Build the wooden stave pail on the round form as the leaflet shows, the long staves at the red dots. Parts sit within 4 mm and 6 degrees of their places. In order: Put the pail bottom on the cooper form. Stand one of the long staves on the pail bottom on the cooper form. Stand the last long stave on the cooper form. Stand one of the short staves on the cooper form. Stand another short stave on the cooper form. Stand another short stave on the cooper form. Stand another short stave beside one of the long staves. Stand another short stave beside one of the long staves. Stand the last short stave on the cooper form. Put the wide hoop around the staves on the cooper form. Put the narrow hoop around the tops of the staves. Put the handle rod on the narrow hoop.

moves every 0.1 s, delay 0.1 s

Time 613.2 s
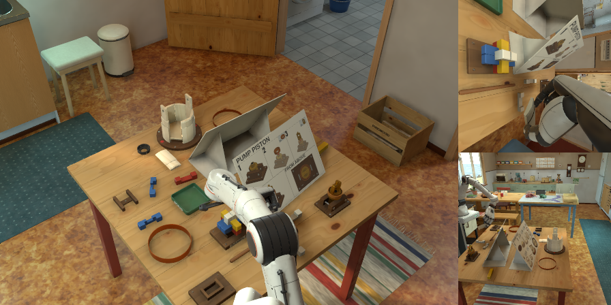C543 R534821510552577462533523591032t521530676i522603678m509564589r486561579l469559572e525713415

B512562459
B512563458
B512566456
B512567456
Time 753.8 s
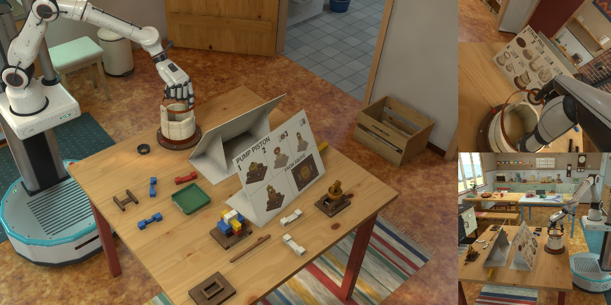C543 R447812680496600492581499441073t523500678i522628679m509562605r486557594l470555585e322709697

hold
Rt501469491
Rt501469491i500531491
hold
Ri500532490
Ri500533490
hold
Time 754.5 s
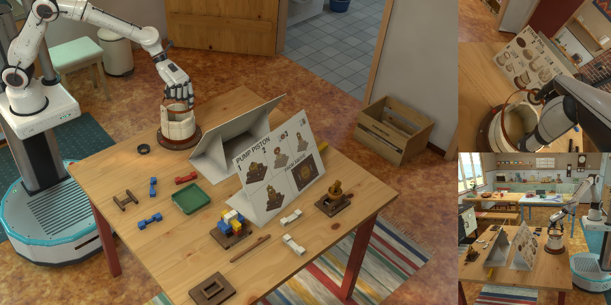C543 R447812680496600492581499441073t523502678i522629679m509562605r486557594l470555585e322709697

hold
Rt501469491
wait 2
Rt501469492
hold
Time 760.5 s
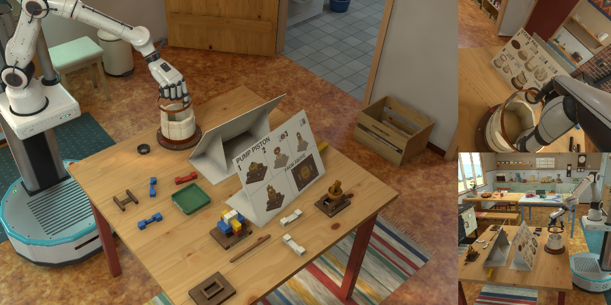C543 R442808677500600498580498441073t523500678i522628680m509562605r486557594l470555585e314704695

Ri500532491
Ri500533490
Ri500535489
hold
Rt501469491i501536488
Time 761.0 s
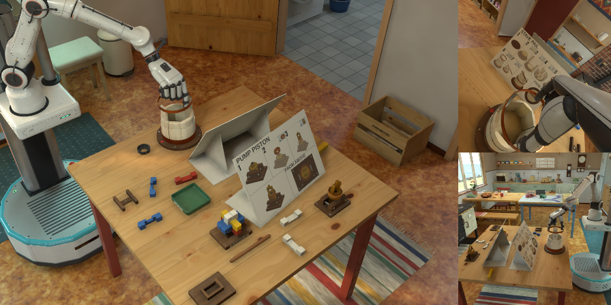C543 R442808677500600498580498441073t522502678i522630680m509562605r486557594l470555585e314704695

Ri501537487
Ri501539486
hold
Rt501466491i500538487
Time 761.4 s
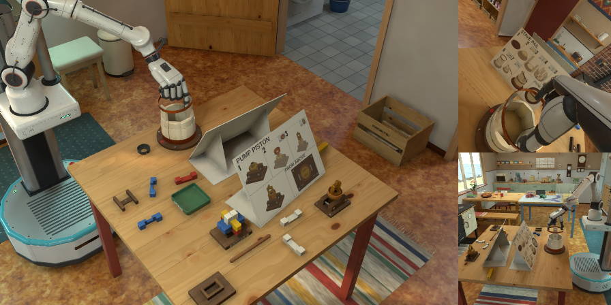C543 R442808677500600498580498441072t523504678i522632679m509562605r486557594l470555585e314704695

hold
Ri500536488
hold
Ri500535489
Ri500534489
Rt501465491
Ri500533489
Ri500533490
hold
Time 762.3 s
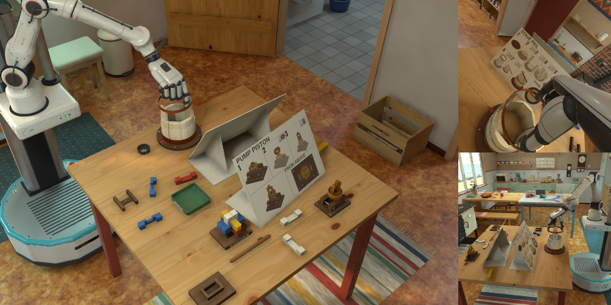C543 R442808677500600498580498441072t522503678i522631679m509562605r486557594l470555585e314704695

Ri500533490
R499501501500500499500
R501501502t501466490i500532490
R501503503
R501504502499500500500i500532491
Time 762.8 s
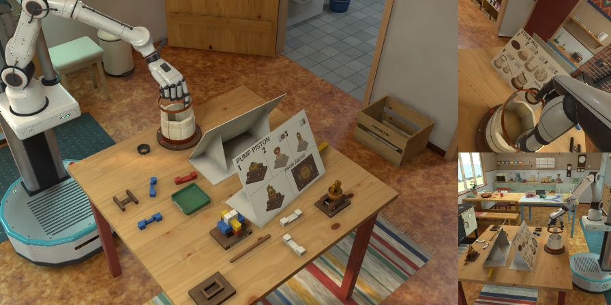C543 R443809677501600498580498441072t523502678i522630679m509562605r486557594l470555585e315704695

R500505501
R499506501499500500500i500531492
R498507501499500501500
R498509501498500501500t501467491i500530492
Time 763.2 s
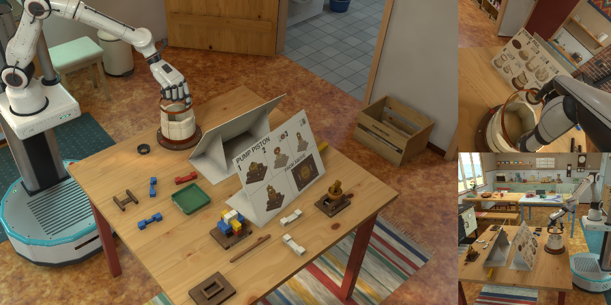C543 R444811677501600497580497441072t523502678i522630679m509562605r486557594l470555585e316705695

R499510501498500502500
R499511501498500502500t501468491
R499510501498500502500
R498509501499500502500
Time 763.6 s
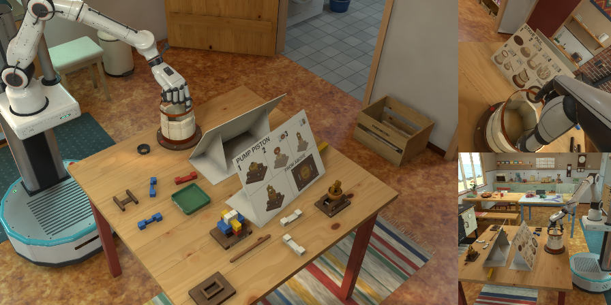C543 R444815677498600494580498441073t523501678i522629680m509562605r486557594l470555585e319707696

R498505501499500501500i500531491
hold
Rt501469491
hold
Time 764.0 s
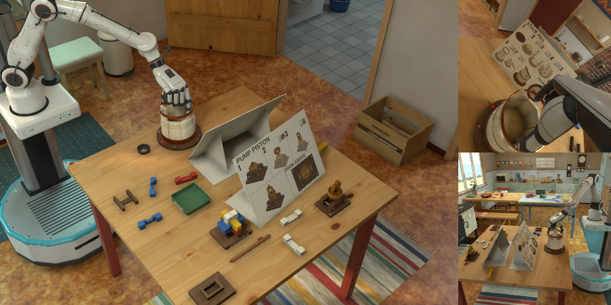C543 R444818677496600492580499441073t523502678i522629679m509562605r486557594l470555585e321708696

hold
Rt501469492
hold
hold
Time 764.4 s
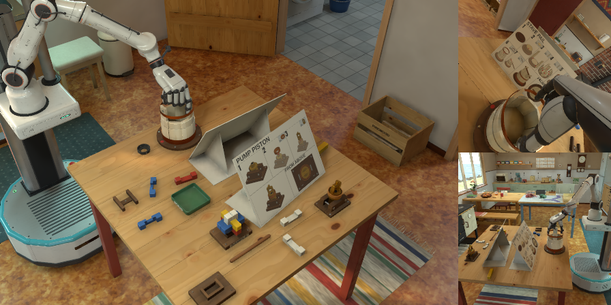C543 R444818677496600492580499441073t523502678i522630679m509562605r486557594l470555585e321708696

Rt501469491
hold
Rt500469491
Rt501469492i500530492
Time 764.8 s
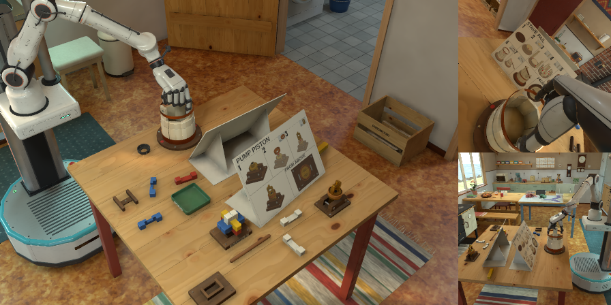C543 R444818677496600492580499441072t523502678i522630679m509562605r486557594l470555585e321708696

hold
Rt501469492
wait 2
Ri499530491
hold
Rt500468491i499531491
Ri500531491
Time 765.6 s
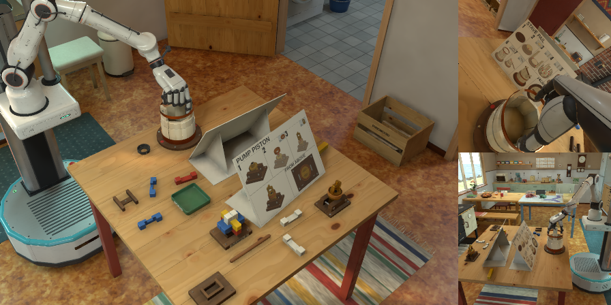C543 R444818677496600492580499441073t523502678i522630680m509562605r486557594l470555585e321708696

hold
Rt501467491
Ri500532490
hold
Rt501467490
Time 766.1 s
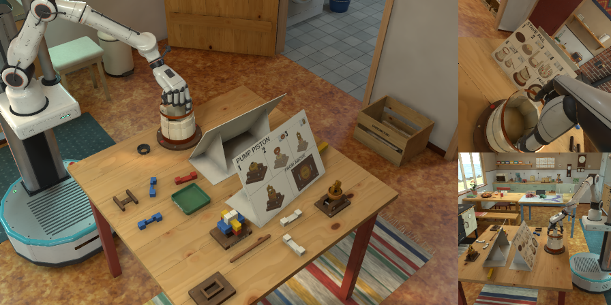C543 R444818677496600492580499441073t522501678i522629679m509562605r486557594l470555585e321708696

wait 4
Ri500532491
hold
R498502501
R498505502
R498507502
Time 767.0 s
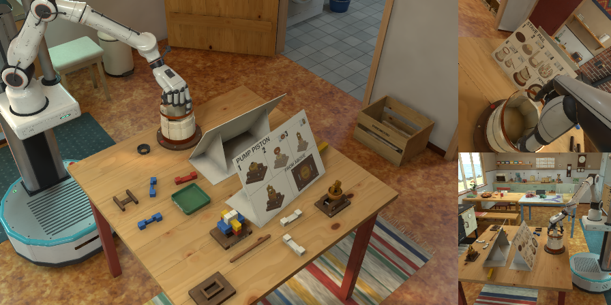C543 R444818677496600492580499441073t523501678i522629679m509562605r486557594l470555585e321708696

R498507501
R498507501t501468491
R498506501500500500500i500531492
R498504500
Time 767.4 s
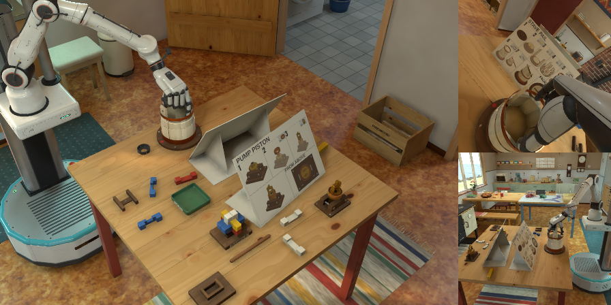C543 R444821678496600492580499441073t523501678i522629679m509562605r486557594l470555585e323709696

R498502500
hold
Rt501474493i499525494
Rt499494498i499508498
Rt499496498i499505498
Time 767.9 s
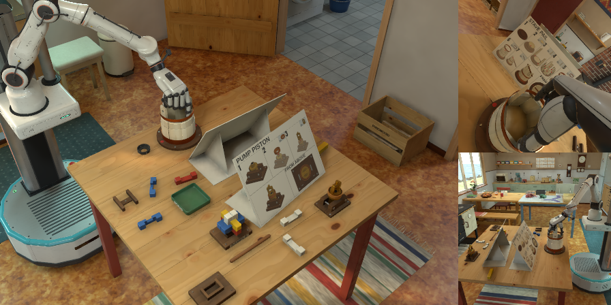C543 R444822678495600492580499441073t523501678i522629680m509562605r486557594l470555585e323709696

Rt499495499i499507498
Rt500509500i500493500m500500498r500500497l501500498
Rt500520500i501481500m500499495r500500496l501500496
Rt500517501i501484501r500500496
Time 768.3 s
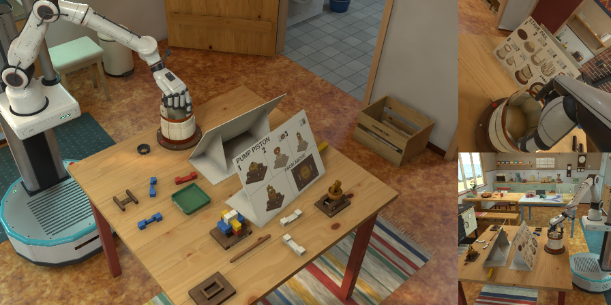C543 R444822678495600492581499441072t522503677i521630679m509562605r486557594l470555584e323709696

Rt499489499i499511499m500500502r500500502l500500502
Ri499519499l500500503
Rm500501504
hold
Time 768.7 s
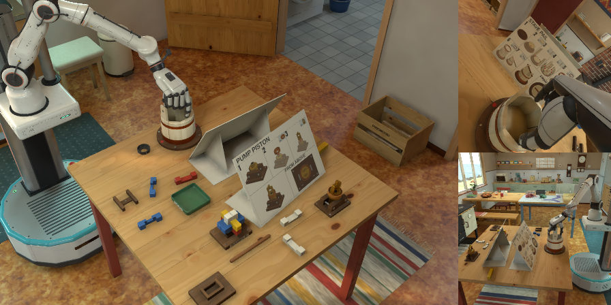C543 R444822678495600492580499441069t521505677i521629679m509561604r486557593l470555584e323709696

R498500500
R498497500
R498492500
R498484501
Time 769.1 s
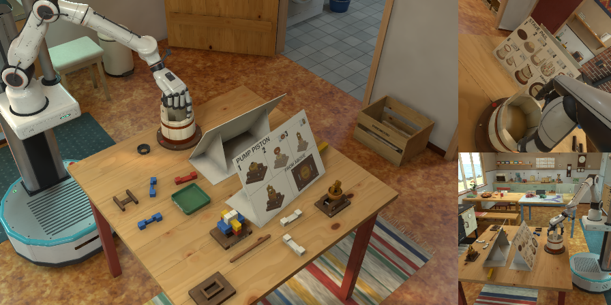C543 R443822678495600492580499441077t521499676i521633678m509562606r486557594l470555584e323709696

R498477501
R498473501
R499474500
R499480500
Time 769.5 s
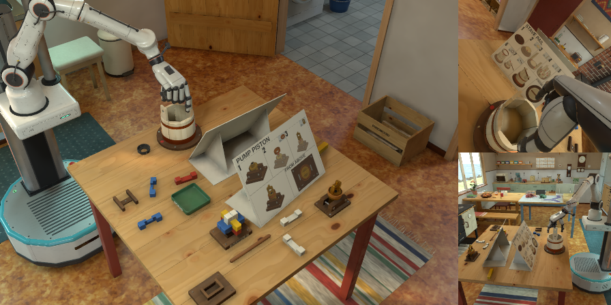C543 R443812678496600492581499441077t521499676i521633678m509562606r486557594l470555584e319707696

R498487500
R498493501
hold
hold
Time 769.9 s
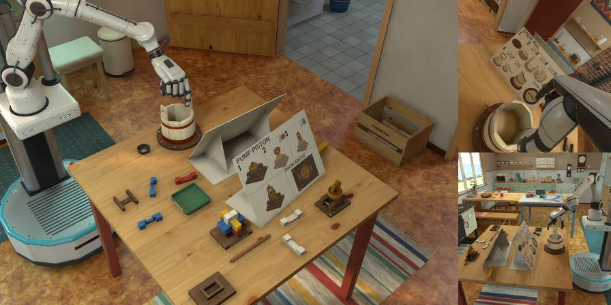C543 R443806678496600492581499441077t521499676i521633678m509562606r486557594l470555584e317706696

hold
B500499501
B501496504
R498500500 B502491510
B504485517
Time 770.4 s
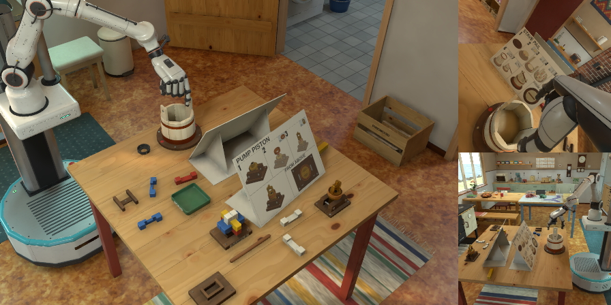C543 R443806678495600492581499441077t521499676i521633678m509562606r486557594l470555584e317706696

B505479523
B507474529
B508470533
B510464539
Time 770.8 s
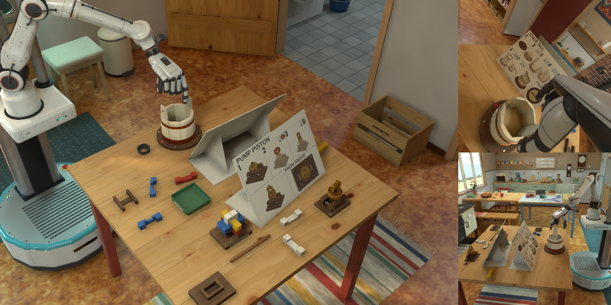C543 R439806683496600492585499447077t521499676i521633678m509562606r486557594l470555584e312706692

B511459545
B512455551
B513451555
B515448559
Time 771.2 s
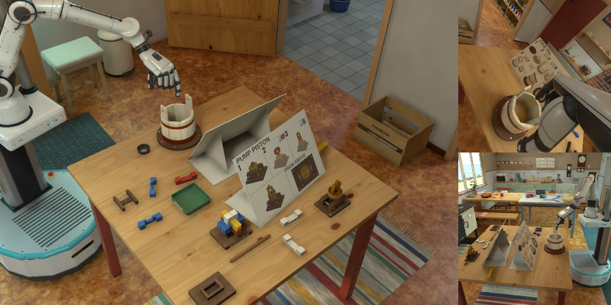C543 R429805692498600492591499459077t521499676i521633678m509562606r486557594l470555584e304706684

B517445563
B518441567
B519438569
B519435572
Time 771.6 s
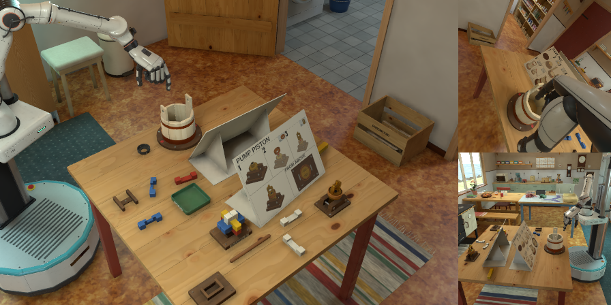C543 R416806702499600491597499477077t521499676i521633678m509562606r486557594l470555584e295707671

B520433575
B520434576
B521433576
B522429579
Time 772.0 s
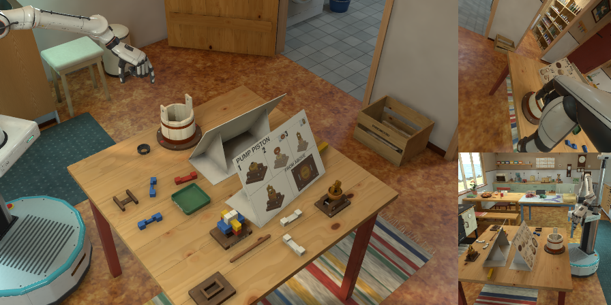C543 R396806712501600491600499499077t521499676i521633678m509562606r486557594l470555584e286707653

B522429580
B522429580
B522430579
B521432576
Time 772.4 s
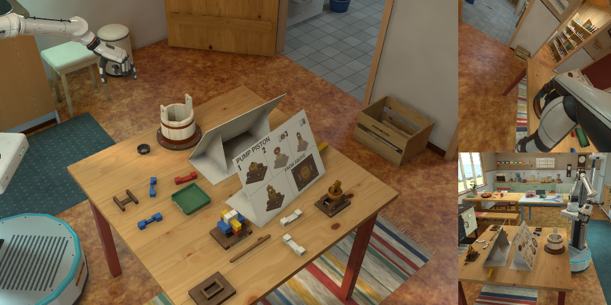C543 R374806716503600491597499524077t521499676i521633678m509562606r486557594l470555584e281707632

B520434574
B519436572
B519438571
B518441567
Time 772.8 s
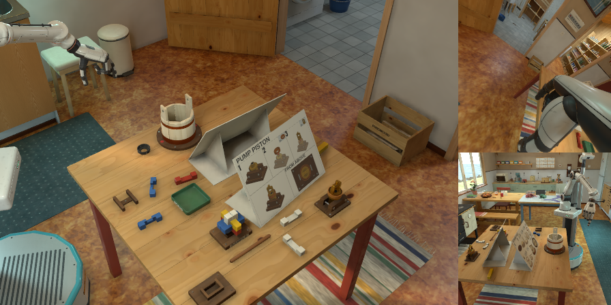C543 R353806715505600492589499545077t521499676i521633678m509562606r486557594l470555584e282707611

B517442565
B516446561
B514450556
B513452551
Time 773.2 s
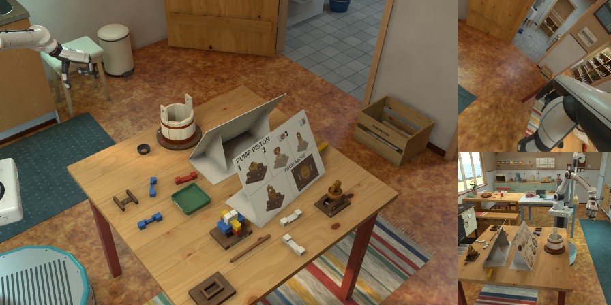C543 R336806711506600493580499560077t521499676i521633678m509562606r486557594l470555584e285707595

B512456546
B511462542
B509468538
B507473532
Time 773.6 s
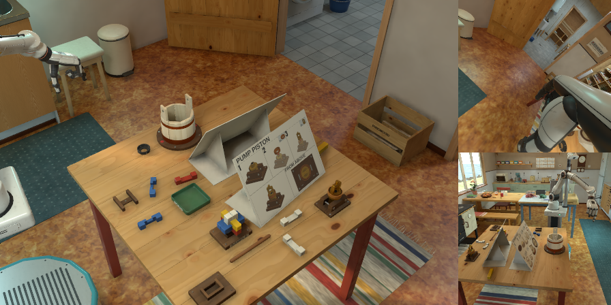C543 R323807705507600494568499573077t521499676i521633678m509562606r486557594l470555584e291706582

B505478525
B504484519
B503489512
B502494506
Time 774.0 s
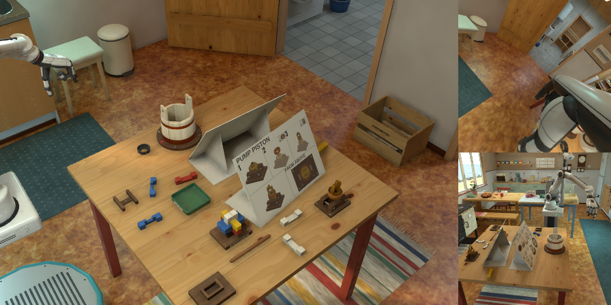C543 R316806700508600495562499578077t521499676i521633678m509562606r486557594l470555584e295706575

hold
hold
hold
hold
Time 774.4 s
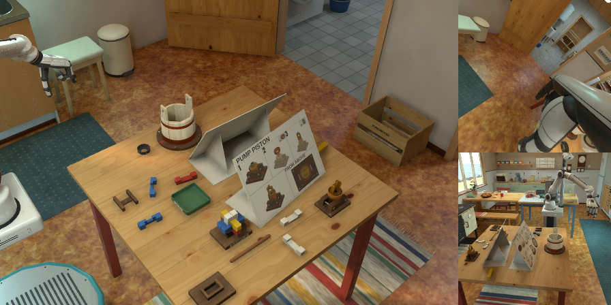C543 R315806700508600495561499579077t521499676i521633678m509562606r486557594l470555584e295706574

hold
Rt500499500i500502500
Rt500494501i500507500
Rt500489500i500511499
Rt500488499i500511499
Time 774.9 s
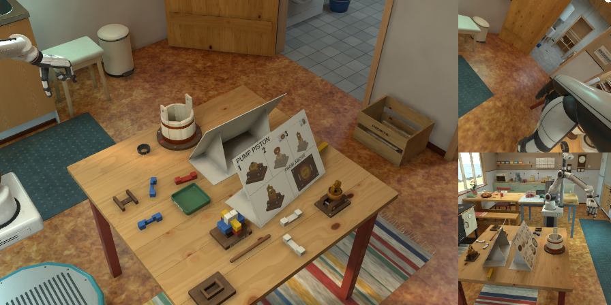C543 R315806699508600495561499579081t521497677i521636678m509562606r486557594l470555584e295706574

Rt500492498i500508498
hold
hold
hold
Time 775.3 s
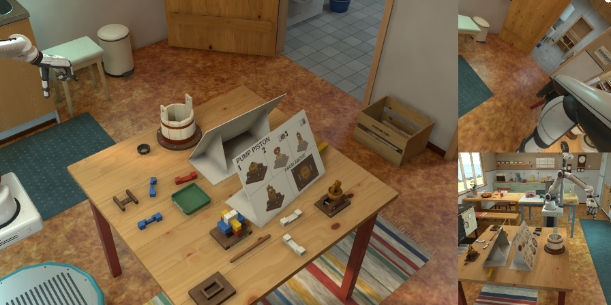C543 R315806699508600495561499579097t521485675i521645677m509562606r486557594l470555584e295706574

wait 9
R507500494500502501500t500510501i500494501
R517499488499504502500t500516501i500489501
R530499479499507503500t500516501i500489500
R542499470498511503500t500513500i500492499
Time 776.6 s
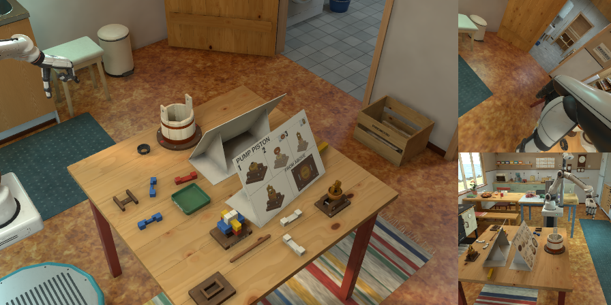C543 R319806697506600494564500577085t521494676i521639679m509562606r486557594l470555584e296705572

R551499462497514504500t500513500i500492499
R556501456497515505500t500514500i500488500
R558503453496516505500t500513500i500488500
R557505451495517504500t500510497i500487500
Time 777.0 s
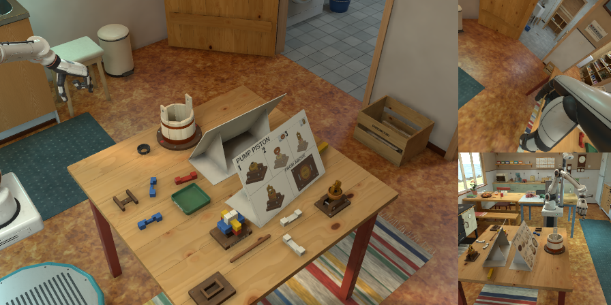C543 R340805681498600491577507563061t521512676i521626678m509562606r486557594l470555584e302702565

R554507450495517503500t500509492i500488493
R553508448495517503500t501509485i500488487
R553509446494517503500t501507487i502488480
R551510445493516502500t500503491i502490485
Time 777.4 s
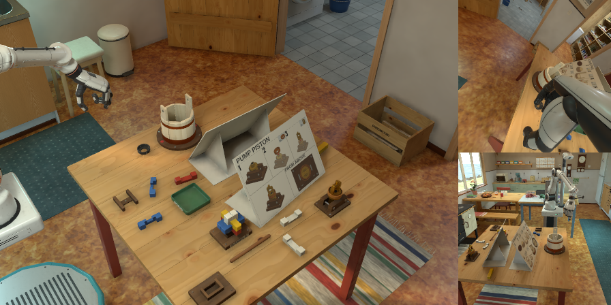C543 R363808660488598487590516540038t522526668i521608671m509562606r486557594l470555584e308700559

R550511444493517501500t501507492i502490492
R549512443493517501500t502510494i501497499
R548512443492516501500t501504496i500496500
R547512442492516501500i500498500
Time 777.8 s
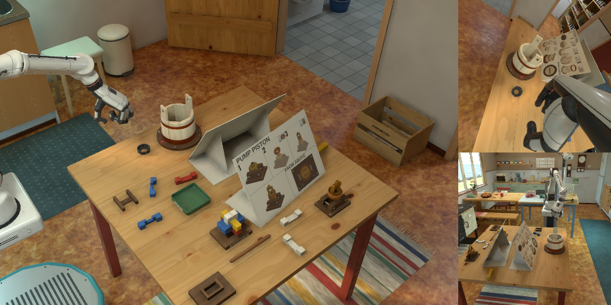C543 R385812635479596484596523515023t523535656i524596656m509562606r486557594l470555584e314700557

R546512441492516501500t500498500
R546512440492516501500t501504500
R545512440492516500500t500503499i500498499m500500499
R545511439493516500500t500503500i500499500m500501500
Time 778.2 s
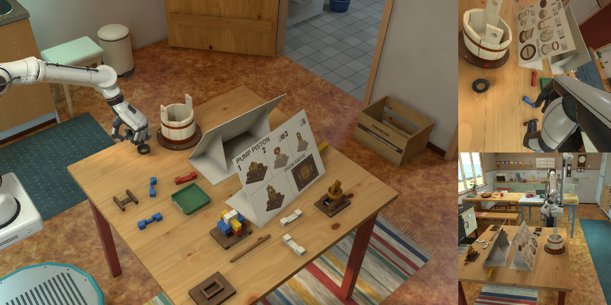C543 R404817610471594480596527488021t524536655i524594656m509562606r486557594l470555584e323703556

R545511439493515500500t500501500i500498500m500500499
R545511439493515499500t501504499i501496499m500500497r499501497l500501497
R544511441494514499500t500501500i500501500m500500501r499500500l500500501
R545511439495513499500i500502500r500500501l500500501
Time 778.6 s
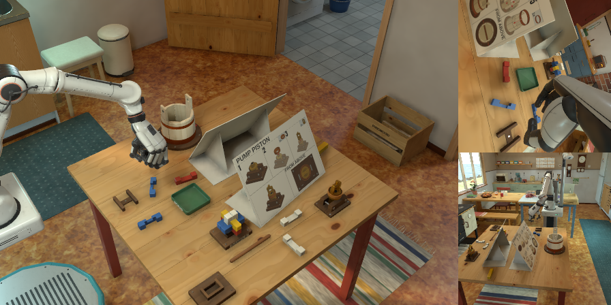C543 R423821584465591480589526463016t524539654i524592656m509562604r486557593l470556584e336708554

R546511439496513498500
R545511441497512497500
R546513441497512496500
R546515442498511495500
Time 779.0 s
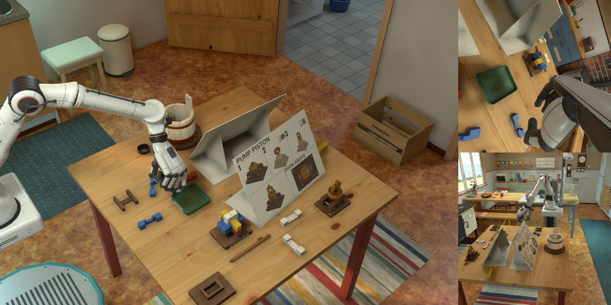C543 R443825558462591483580523445017t524540654i524594656m509562606r486557594l469556585e351716549

R547516444499510493500
R549516445500510492500
R550519448501509491500
R550521452501507489500
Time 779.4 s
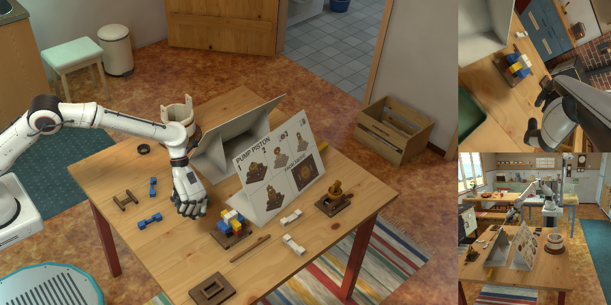C543 R463832533466593489571518431017t524540654i524594656m509562606r486557594l469556585e365729541

R553524454502507487500
R554526459503506485500
R552530466502505484500
R548532473502504484500
